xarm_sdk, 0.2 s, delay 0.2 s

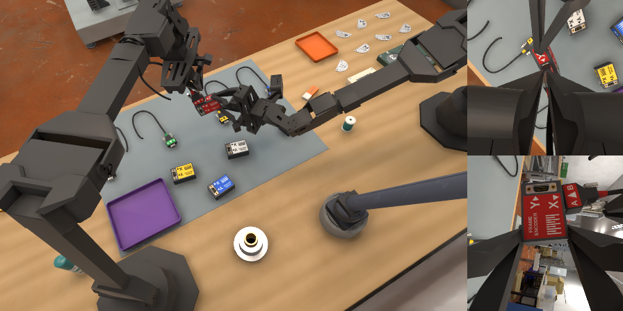R 367 130 137, 86 48 -15, 5 21 98, 39. L 378 171 200, 2 -20 -98, -76 64 -15, 4. Camera -88 302 678, 47 -21 -86, -48 -88 -5
right.set_servo_cartesian([367.0, 130.5, 137.5, 98.7, 8.7, 120.7])
right.set_gripper_position(506)
left.set_servo_cartesian([377.6, 170.8, 200.5, -171.5, -8.2, -131.3])
left.set_gripper_position(48)

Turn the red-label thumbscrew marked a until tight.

right.set_servo_cartesian([366.8, 130.5, 137.6, 98.7, 8.6, 120.6])
right.set_gripper_position(376)
left.set_servo_cartesian([379.5, 173.2, 204.4, -176.6, -11.1, -102.1])
left.set_gripper_position(241)
